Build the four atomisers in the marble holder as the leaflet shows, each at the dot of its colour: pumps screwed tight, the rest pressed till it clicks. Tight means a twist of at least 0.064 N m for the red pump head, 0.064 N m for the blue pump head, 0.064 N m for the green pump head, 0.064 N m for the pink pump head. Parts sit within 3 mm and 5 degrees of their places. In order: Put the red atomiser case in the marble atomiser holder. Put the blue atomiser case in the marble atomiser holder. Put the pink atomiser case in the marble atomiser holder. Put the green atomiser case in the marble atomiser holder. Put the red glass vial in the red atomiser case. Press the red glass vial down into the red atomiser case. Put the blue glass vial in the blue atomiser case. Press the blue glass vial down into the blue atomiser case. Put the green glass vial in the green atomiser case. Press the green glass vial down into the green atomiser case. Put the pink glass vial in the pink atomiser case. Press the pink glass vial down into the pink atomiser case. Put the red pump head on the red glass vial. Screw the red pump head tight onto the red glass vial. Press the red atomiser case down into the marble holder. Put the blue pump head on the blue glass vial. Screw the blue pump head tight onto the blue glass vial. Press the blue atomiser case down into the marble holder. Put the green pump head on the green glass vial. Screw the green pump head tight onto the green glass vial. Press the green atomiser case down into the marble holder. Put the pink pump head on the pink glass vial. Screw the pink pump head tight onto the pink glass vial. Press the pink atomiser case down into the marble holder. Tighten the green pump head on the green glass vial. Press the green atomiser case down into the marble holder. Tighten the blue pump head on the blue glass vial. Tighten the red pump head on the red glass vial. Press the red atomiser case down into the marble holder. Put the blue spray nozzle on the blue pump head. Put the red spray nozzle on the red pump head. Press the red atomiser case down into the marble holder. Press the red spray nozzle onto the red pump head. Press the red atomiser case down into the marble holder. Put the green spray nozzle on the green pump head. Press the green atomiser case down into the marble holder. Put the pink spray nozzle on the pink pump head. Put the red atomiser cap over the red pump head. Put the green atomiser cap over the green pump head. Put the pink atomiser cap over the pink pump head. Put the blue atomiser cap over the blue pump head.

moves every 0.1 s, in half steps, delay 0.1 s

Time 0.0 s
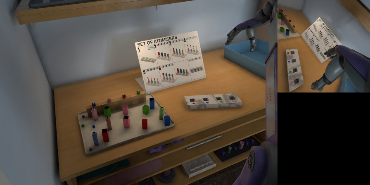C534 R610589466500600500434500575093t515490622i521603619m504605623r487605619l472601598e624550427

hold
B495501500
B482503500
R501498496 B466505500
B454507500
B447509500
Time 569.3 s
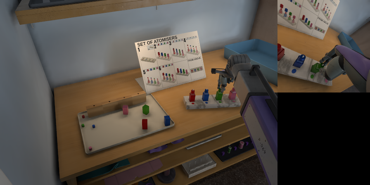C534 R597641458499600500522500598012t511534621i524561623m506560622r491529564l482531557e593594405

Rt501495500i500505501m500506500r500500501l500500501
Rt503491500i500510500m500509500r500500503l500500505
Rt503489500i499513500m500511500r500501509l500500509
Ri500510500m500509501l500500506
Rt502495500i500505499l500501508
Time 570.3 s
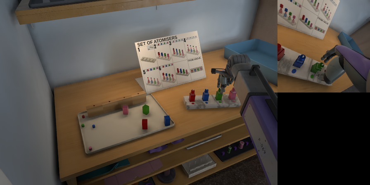C534 R597641458499600500521500598039t515521622i524574623m507574623r492531577l482532569e593594405

R498512501500476500500
R498520501501470498500l501500501
R499526502501472498500
R500528500500480500500
R498522499
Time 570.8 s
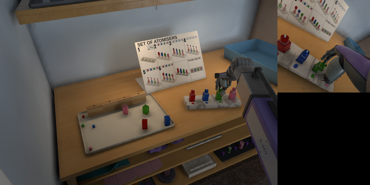C534 R597646458500600500502500600039t515521622i524574623m507574623r491531578l481532571e596597405

R498510499500496500500
hold
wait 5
Rt500501500i500498500m500497499
R500498500t500504500i500496500m500494499
Ri500496500m500494500
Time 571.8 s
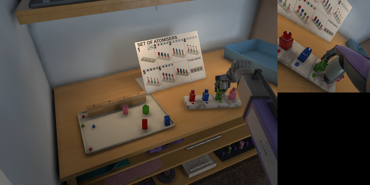C534 R597648458500600500499500600037t515521622i524573623m506573623r491531578l481532571e597600406

Rt500504500i500495500
Rt500503500i500495500m500496500
Rt500503500i500495500m500495500
Rt500503500i500495500m500495500
Rt500503500i500495500m500495500
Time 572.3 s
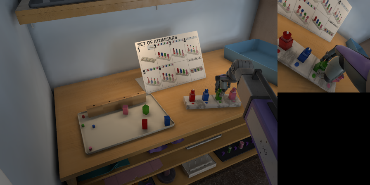C534 R597648458500600500499500600024t515526622i524566623m506565623r491531578l481532571e597600406

Rt500504500i500495499m500499500
R501498498t500501500i500499500m500499500
Rt501511497i499496499m499494498r500499498l501500498
Rt502520493i498491498m499490496r500499496l502499496
Rt503524491i498488497m499487494
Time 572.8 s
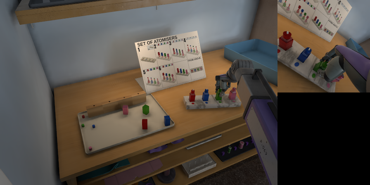C534 R597648458500600500499500600020t515528622i524563623m506563623r491531577l482532570e597600406

Rr500499496l502500496
Ri498487496m500487494r500499496l502500496
Rt502523491r500499496
Rr500499496l501499496
Ri499488497r500499496l500499496
R498496499500498500500
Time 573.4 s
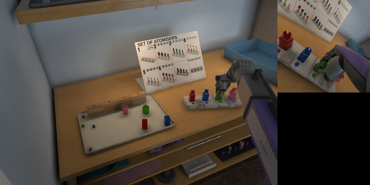C534 R597648458500600500499500600019t515529622i523562623m507562623r491530572l483531563e597600406

R498494501499494498500r500499496l500500497
Rr500500496
R498496499499496498500
Rr500500496l501501499
hold
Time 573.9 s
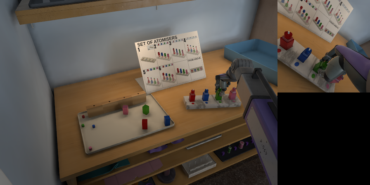C534 R596647458501600499496501600019t515529622i524562623m507562623r492529567l483530558e597599406

hold
hold
R500500500
R500504500
R500506500
R501504498
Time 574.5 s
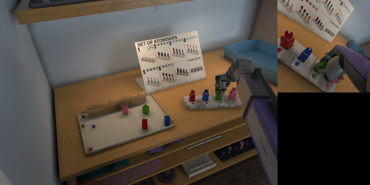C534 R596648458502600499495501600019t515529622i524562623m507562623r492528565l483531556e597599407

R501506498t503524491r500501498
R501508498
R500510500
R500512500
R500514500
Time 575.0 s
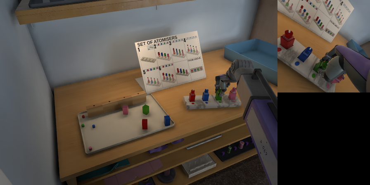C534 R596648458502600499495501600018t515529622i524562623m507562623r492529565l483531556e597600406

R501516498
R500518500
R498518499
R500500500
hold
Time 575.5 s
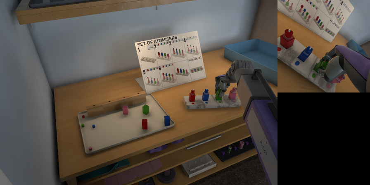C534 R597649458502600499495501600018t515529621i524562623m507562622r492529565l483531556e597600407

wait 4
Rt501515495i499493498m499492497r500500499
Rt500503500i500499500m500499500r500500499l500500501
Rt500499500i500501500m500501500r499500500l499500500
Rr499500500l501500500
Rt500500499i500501500m500501500r500500499l501500500
R498500499t500499500i500501500m500501500r501500500l501500500
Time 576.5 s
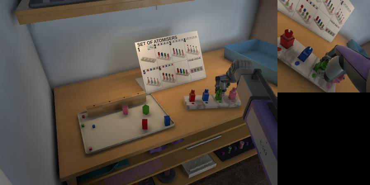C534 R597649458502600499495501600023t515527622i524564623m507564623r491529565l483531556e597600407

Rt500496500i500504500m500504500
Rt500493500i500509500m500509500r500500503l500500506
Rt500495500i500508500m499508500l500499507
R501498498t500499500r499501509l499500507
Rl499501509
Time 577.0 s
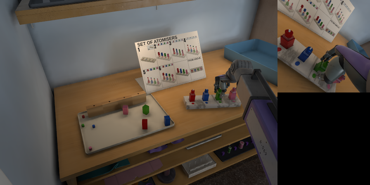C534 R596649459502600499495501600036t515521622i524572623m507571623r492529568l483531560e597600407

Rr499502506
R500490500r500501503l500501506
R500472500r500501503l500501502
R498448499l500501502
R496424499500498500500l500501502
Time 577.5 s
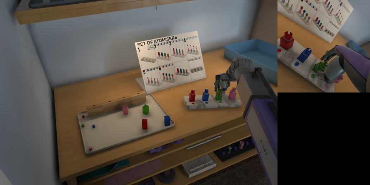C534 R596647459502600499495501600036t515522622i524573623m506573623r492531577l482532569e597599407

R484422497499490502500
R459442496499478502500
R435472495499468502500
R426494497501464502500
R434504497501466502500
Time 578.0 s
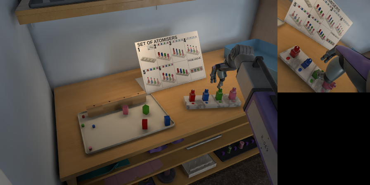C534 R590633458501600499483501599036t515522622i524573623m506573623r491531579l482532570e594587407

R452512499501474502500
R471512498499484502500
R488508499
R496502499499498502500
hold
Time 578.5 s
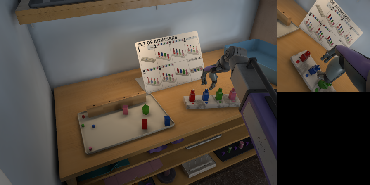C534 R579635458500600499465501594036t515522622i524573623m506573623r491531579l482532570e590589408

hold
R502510499502498501500t500503500i499496500m500497500
R503520497m500499500r500500499
R503526497t501510498i499493499m500495499r500499497l501499498
R502524499t500501500i500499500m500498500r500500499l501500500
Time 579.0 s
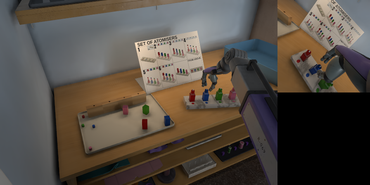C534 R579637458500600500464500593032t515524622i524570623m506571623r491531578l482532570e591591408

R500518500t500504499i500497499m500497499
R500514500t499497501i501502500m500500501
Rl500500501
R501502498t500498501
hold
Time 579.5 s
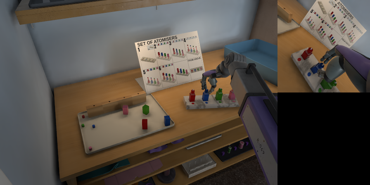C534 R579641458500600500464500593027t515527622i524568623m506569623r492531578l482532570e591594408

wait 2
Rt500504500i500498500m500495500
Rt500505500i500496500m500494500
Rt500505500m500494500
Rt500505500i500496500m500494499
Rt500504500i500496500m500494500
Rt500504500i500496500m500494500
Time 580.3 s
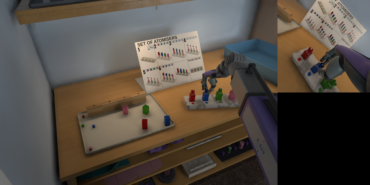C534 R579641457500600500464500593017t515531622i524565623m506562623r492531578l482532570e591594408

Rt500499500i500496500m500499500
Ri500496499
Rt500502499i499499500m500497499
Rt501513496i499495499m499491497r500499498l501500499
Rt502521492i498491498m499488495r500499496l501499496
Rt502520492i498489497m499488495l502499496
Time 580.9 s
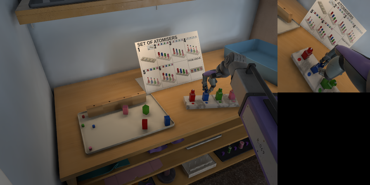C534 R579641458500600500464500593013t515532622i524561623m507559623r492531578l482532570e591594408

Rt502520492m499488495r500499496l502499496
Rr500499496l502500496
Rr500499496l501500496
Rr500499496l501499496
Rm500490495r500499496l500499496
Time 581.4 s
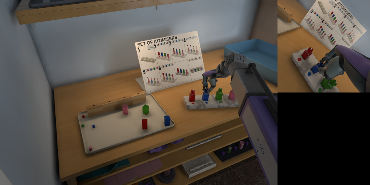C534 R579641457500600500464500593009t515534622i524560622m505557623r492530573l484531564e591594408

hold
R498498499500504500500r500499496
R498498499500508500500i498489497m501492496r500499496l501501498
R498498499500516500500
R499498498500524500500t502522491i498488497m500491496r500500497
R499498498500532500500l500501500
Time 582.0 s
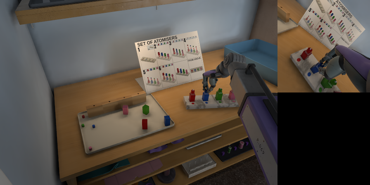C534 R580641458500600500467500594008t515535622i524560622m506556623r492528567l484530558e590594407

R501498498500536500500r500501498
R500498500500540500500t502520492i498490497r500501498
R500498500501542498500t503520491r500501498
R498498499501540498500t503517493i498492498m500492496r500500497
R498498499501536498500t504518493m500491496
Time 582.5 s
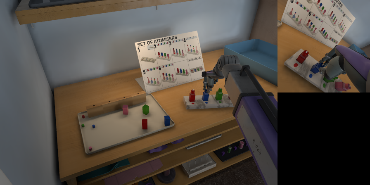C534 R579641457499600500499500600008t513535622i524559622m505556623r492529565l483531557e583594405

R501498498500528500500t505512496i498496499m500493497
R501498498500522500500t506510497i499497499m500494497
R501498498500516500500
Rt507512496i498495499m500492497
Rt507515494i498493498m500491496
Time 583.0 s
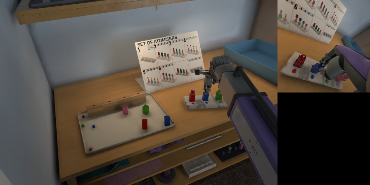C534 R579641457500600500522500598009t512534622i524559622m506557623r492528564l483531557e578594404

Rt508517493m500490495
Rt508518493i498491498m499490495
Rt506514495i498493498m499492496r500500499
Rt502505498i499497499m499498499l501500500
Rt499500500i501500500m500501500r499500500l500500499
Rt500499500i500501500m500501500r499500500l500500501
Ri500501500m500501500r500500499l500500501
Rt501499500i500501500m500501500r501500500
Rt501497500i500503500m501503500
Rt502493500i500507500m501509500r500500503l500500502
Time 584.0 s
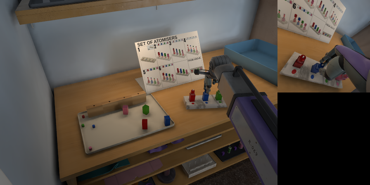C534 R579641457500600500523500597012t511533622i524561623m506559623r492528564l483531556e577594404

Rt502493500i500508500m500513499r499499505l500499506
Rt502496500i500505500m500508499r499501509l500500509
Rr499501506l500500505
Rt501500500m500499500r499501504l500502508
Rt501500500r500501503
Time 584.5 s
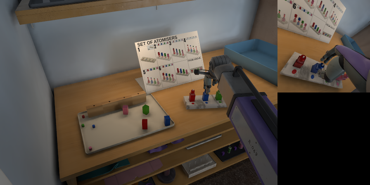C534 R579641457500600500523500597029t514526622i524569623m507570623r492529573l483531564e577594404

Rr500501503l500501506
Rr500501502l500501502
Rr499501501l500501502
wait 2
R500500500500490500500l500500501
R500500500500480500500
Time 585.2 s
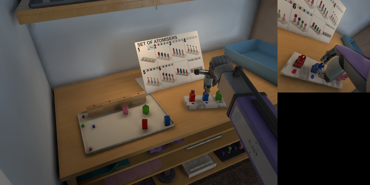C534 R579641457500600500523500597028t515526622i524569623m507570623r491531578l482533570e577594404

R501500498500468500500
R502498499500462500500
R502498499500458500500
R500498500500458500500
R500500500500458500500
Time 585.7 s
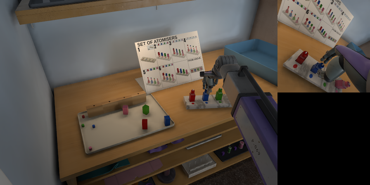C534 R579642457500600500497500600028t515526622i524569623m507570623r491531578l481532570e583594405

R500500500499460502500
R501498498499466502500
R501498498499472502500
R501498498500484500500
hold
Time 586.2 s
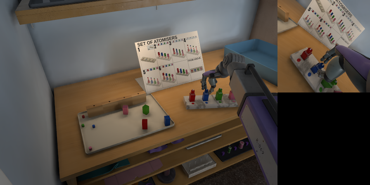C534 R579642457500600500467500594028t515526622i524569623m507570623r491531578l481532570e590594408

hold
Rt500502500m500499500
Rt500505500i500497500m500495500
hold
Rt500504500m500495500
Rt500504500i500497500m500495500
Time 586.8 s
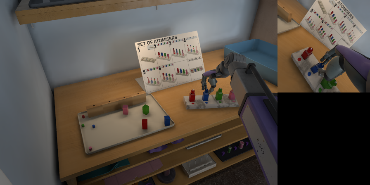C534 R579642457500600500464500593021t515530622i524567623m507565623r491531578l481532570e591594408

Rt500504500i500497500m500495500
Rt500504500i500497500m500495500
Rt500499500i500497500m500495500
Ri500497500m499500500
Ri500497500
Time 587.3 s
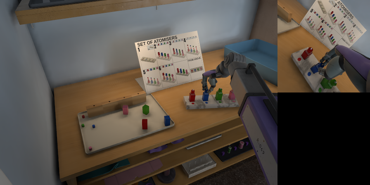C534 R579642457500600500464500593014t515532622i524563623m507560623r491531578l481532570e591594408

Ri500496499
Rt500502500i500499500m500498500
Rt501512497i499495499m500493498r500500498l501500499
Rt502517494i498493498m500491496r501499496l502499496
Rt502514495m500493497
Rt502515494i498491498m500492496r500499496l502499496
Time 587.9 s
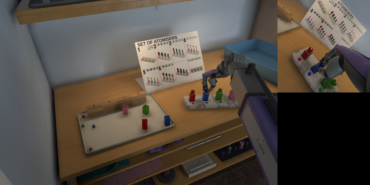C534 R579642457500600500464500593010t514535622i524561622m506558623r492531576l482532568e591594408

Rt503518493i498490498m499491496r500499496l502499496
Rr500499496
Rr500499496l501499496
Rt503518492r500499496l500499496
hold
R500498500500506500500t504519492i499490497r500499496l500500498
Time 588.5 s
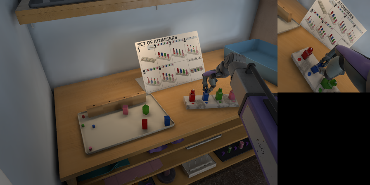C534 R579642457500600500464500593009t514535622i523560622m505557622r492529570l484530561e591594408

R500498500500512500500r500499496l501501498
R501498498500520500500t504520492i498489497m500491496r500500496
R499498498500528500500t504520491l500501499
R498498499500534500500t504522491i497487496m500490496r500500497
R498498499500538500500t505524489i497485495m500490495r500500497
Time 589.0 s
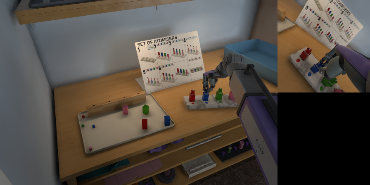C534 R580642457500600500476500597008t514536621i524561622m505556622r492528566l484531557e588595407

R498498499500540500500t506526488i497484495m500489495
R498498499500542500500r500501498
R500498500501540498500t508523490i498487496m500491496l501500500
R501498498501534498500t509524489m500490495
R501498498501526498500t509522490i498490497m500491495
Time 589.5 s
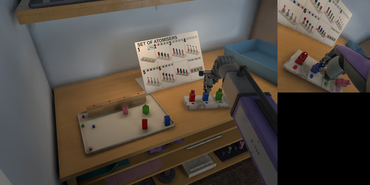C534 R579642458499600500505500600007t511535621i524558622m506556623r492529564l483531557e581595405

R501498498500518500500t509520492i497492498m500491496
R500498500500510500500t509517493i497493498m499492496
Rt509515494i498494498m499493497
R501498498500502500500t510515494
R501498498t510517494i498493498
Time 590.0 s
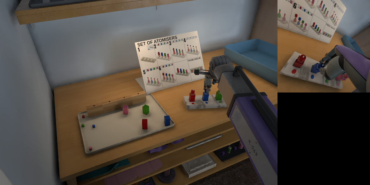C534 R579642458500600500522500598008t512535621i524559622m506557623r492529564l483531556e578595405

Rt510518493i498492498m500492497
Rt505509497i499495499m500496498
Rt499500500i500499500m499500500r500500501
Rt499499500i500499500m500501500r500500501
Ri500501500m500501500r500500499
Rt501499499m500501499r500500499
Ri500501500m500501499
Rt501495500i499505501m500506500r500500501l500500501
Rt502493500i500511500m500509500r499500503l499500506
Ri499509500m500509500r499501509l500499507
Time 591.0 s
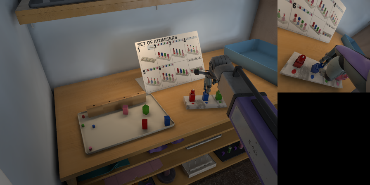C534 R579642457500600500523500597015t512532621i525562623m506560622r493529565l483531557e577594405

Rt502497500i500504499l499501507
Ri499500499m501502500r499501506l500501504
Rt501500501r499502505l500501503
Rl500501506
Rr500501503
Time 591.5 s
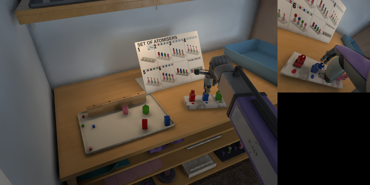C534 R579642457500600500523500597028t514526621i524569623m506569622r491530575l482531565e577594405

Rt501500500l500501502
Rl500501502
hold
R500500500500498500500
R500500500500490500500
R501498498500480500500
R501498498500470500500
